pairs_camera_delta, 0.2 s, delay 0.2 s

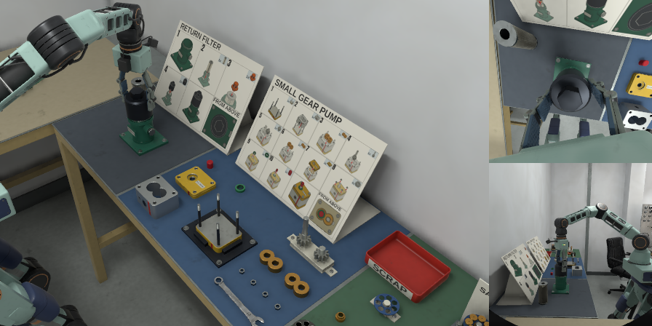R -329 -194 1652, -2 76 65, 90 30 -32, 82. Base. Camera 1080, 0 -76 -65

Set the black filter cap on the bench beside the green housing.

position x=+1 y=-8 z=-7 rotation rx=+0.6 ry=-3.9 rz=-3.8 grip=-10 | base forward=+0 left=+0 turn_left=+0.0
